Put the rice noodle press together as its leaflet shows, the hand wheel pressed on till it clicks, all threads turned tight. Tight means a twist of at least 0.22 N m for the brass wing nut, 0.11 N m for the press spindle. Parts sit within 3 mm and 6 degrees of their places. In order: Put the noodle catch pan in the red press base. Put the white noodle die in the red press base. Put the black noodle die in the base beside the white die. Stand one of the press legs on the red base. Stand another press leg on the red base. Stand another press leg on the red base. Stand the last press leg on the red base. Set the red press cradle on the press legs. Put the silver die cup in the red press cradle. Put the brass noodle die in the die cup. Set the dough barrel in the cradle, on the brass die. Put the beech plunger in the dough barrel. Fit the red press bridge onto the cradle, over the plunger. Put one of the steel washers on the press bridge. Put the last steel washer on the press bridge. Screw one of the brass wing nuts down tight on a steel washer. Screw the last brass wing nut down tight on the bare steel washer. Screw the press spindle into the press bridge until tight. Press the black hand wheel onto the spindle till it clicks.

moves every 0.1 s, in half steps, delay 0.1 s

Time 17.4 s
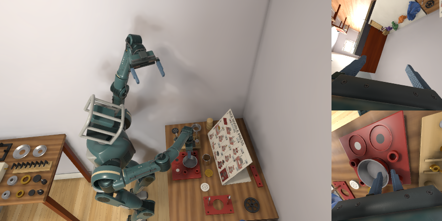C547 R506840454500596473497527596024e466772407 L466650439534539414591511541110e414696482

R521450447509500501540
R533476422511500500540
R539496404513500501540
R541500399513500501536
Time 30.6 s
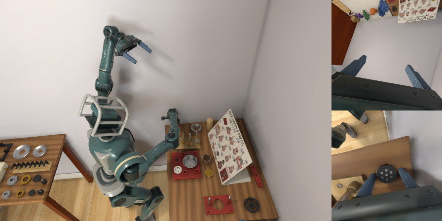C547 R482853520500600500497500600062e480780447 L456650483573539444557511582110e389696493

R500500500500500500490
R500500500500500500490
R500498500500500500490
R500482500
R496464495
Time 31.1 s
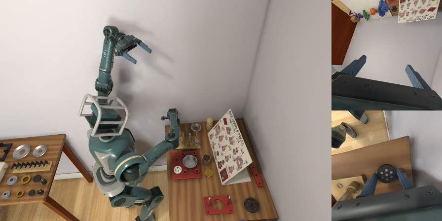C547 R482852520500600500497500600054e480780447 L456650483573539444557511582110e389696493

R479460474
R458468450
R442480430
R434488420
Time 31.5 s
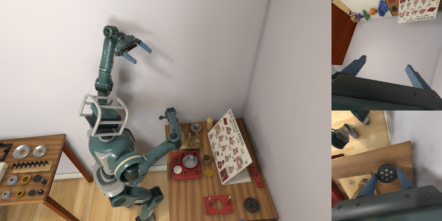C547 R479846517500600501497499600054e485775442 L456650483573539444557511581110e389696493

R431494417
R434494416
R443494410
R460494404
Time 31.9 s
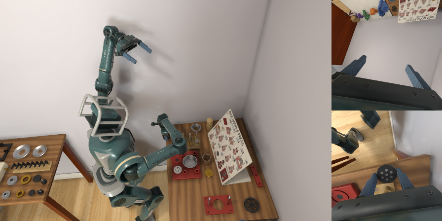C547 R463843498500600501497499600054e492772431 L456650483573539444557511581110e389696493

R493494400e529482429
R527494402
R554494409
R567494415
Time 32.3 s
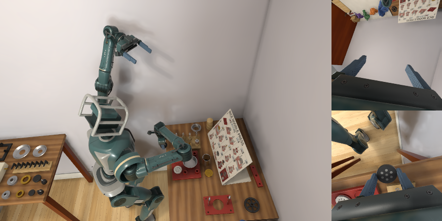C547 R460841478500600501497499600054e499768415 L456650483573539444557511581110e389695493

R572494420
R571494422
R565498429
R553504442
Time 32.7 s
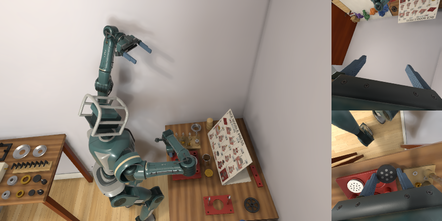C547 R475840461500600501497499600054e501767392 L456650483573539444557511581110e389695493

R534514464
R514520486
R503514497
hold
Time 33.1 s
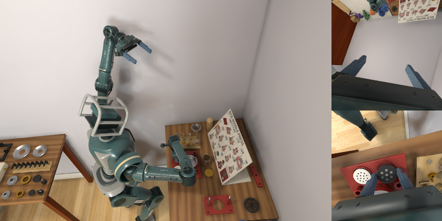C547 R483843452500600500497500600054e500768382 L456650483573539444557511582110e389695493

R500500500
hold
hold
R500506500e500496504
R501514497
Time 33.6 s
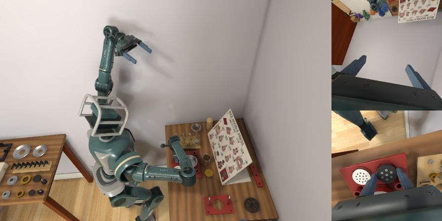C547 R483843452500600500497500600054e500768382 L456650483573539444557511582110e389695493

R501518497
R500516500
R500514500
R500512500
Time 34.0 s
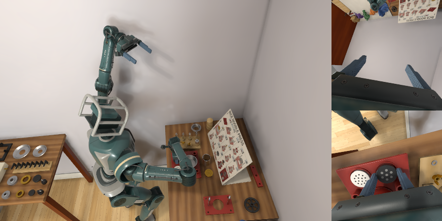C547 R483846452500600500497500600054e500769382 L456650483573539444557511582110e389696493

hold
hold
R500504500
hold
R500504500500500500510
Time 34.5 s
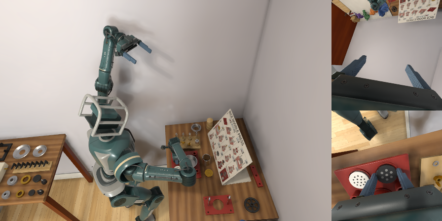C547 R483847452500600500497500600054e500769382 L456650483573539444557511582110e389696493

hold
hold
hold
R501502497
R502486499
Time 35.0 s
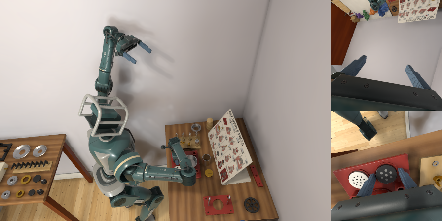C547 R483847452500600500497500600064e500769383 L456650483573539444557511582110e389696493

R503466503
R517442522
R534430539500500500470
R549436556
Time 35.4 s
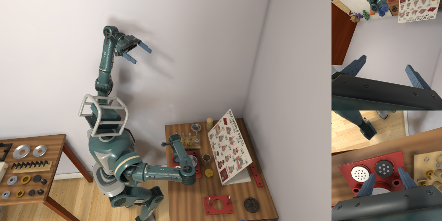C547 R485839455500600500497500600063e500766383 L456650483573539444557511582110e389696493

R559452567
R564464574
R567470577e499486571
R568476579
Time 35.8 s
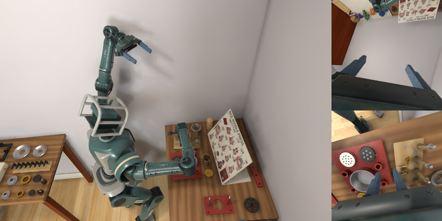C547 R498829469499600500497500600034e501762393 L456650483573539444557511582110e389696493

R568478579
R567480577
R567482575
R561486571
